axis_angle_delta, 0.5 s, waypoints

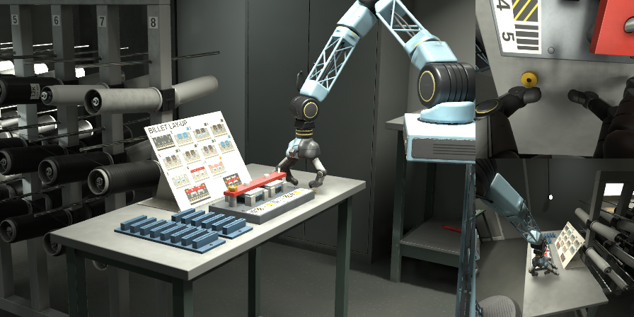R 506 -246 872, -1 -1 -100, 92 -38 -1, 45, tips 0 -35 158, 30 125 157, 0 33 160, -30 123 159. Base. Camera 256 2115 1509, 20 -95 -22, -98 -20 0

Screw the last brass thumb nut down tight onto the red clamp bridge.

position: -2.3 2.2 0.5; rotation: -0.01 -0.01 -1.00 6.5; gripper: 4.4; thumb: 0.0 0.0 0.0; middle: 0.0 0.0 0.0; ring: 0.0 0.3 -0.3
base: 0.0 0.0 0.0
